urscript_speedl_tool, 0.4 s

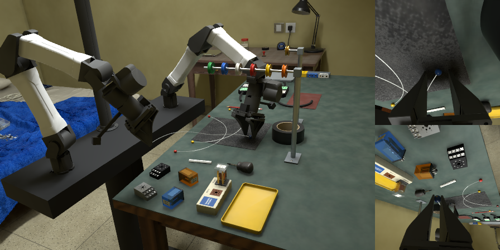R -155 429 865, 57 79 20, -37 3 93, 11. L 195 557 1123, -30 92 -27, 69 2 -72, 36. Camera 576, -3 40 91, 100 8 0

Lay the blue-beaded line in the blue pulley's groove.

speedl(in_tool([0.000, 0.000, 0.000, 0.00, 0.00, 0.00]), a=5) # right
rq_move(226) # right
speedl(in_tool([0.003, 0.002, 0.006, -0.02, 0.00, 0.01]), a=5) # left
rq_move(131) # left
